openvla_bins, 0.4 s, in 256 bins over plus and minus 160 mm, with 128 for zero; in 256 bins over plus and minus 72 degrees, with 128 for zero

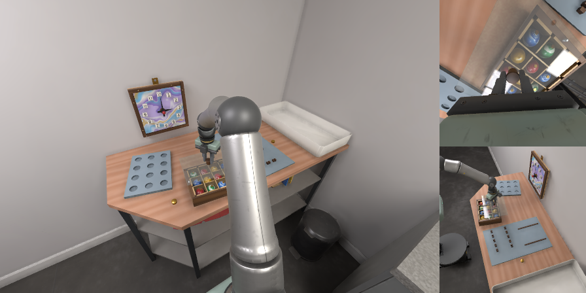R -56 67 854, 0 79 62, 90 27 -35, 28. Camera 704, 0 -78 -62

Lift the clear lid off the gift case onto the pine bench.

99 86 180 128 127 128 0
